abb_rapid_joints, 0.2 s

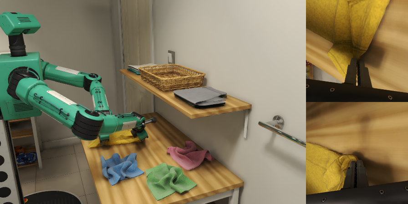R joints 64 54 -87 97 90 -36 -153, 630 -212 33, 32 57 -76, 21 -82 -53, 2. L joints 75 -22 -107 70 83 -104 96, 409 -174 32, -1 49 -87, 0 -87 -49, 4. Torso joints 603. Base. Camera 193 -1525 679, 35 89 -30, 93 -37 -2
T_ROB_R: MoveAbsJ [63.8,54.2,-86.9,96.7,89.7,-35.6,-152.7], vmax, fine, tool0;
T_ROB_R: g_MoveTo 2.1;
T_ROB_L: MoveAbsJ [75.2,-21.7,-106.8,70.4,83.4,-103.9,95.6], vmax, fine, tool0;
T_ROB_L: g_MoveTo 4.3;
Set_torso [603.1];
Set_base [0.0,0.0,0.0];

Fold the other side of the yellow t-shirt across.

T_ROB_R: MoveAbsJ [63.9,54.3,-86.8,96.8,89.9,-35.8,-152.8], vmax, fine, tool0;
T_ROB_R: g_MoveTo 17.1;
T_ROB_L: MoveAbsJ [75.4,-21.7,-106.6,70.5,83.5,-104.1,95.7], vmax, fine, tool0;
T_ROB_L: g_MoveTo 14.2;
Set_base [-0.1,0.0,0.0];
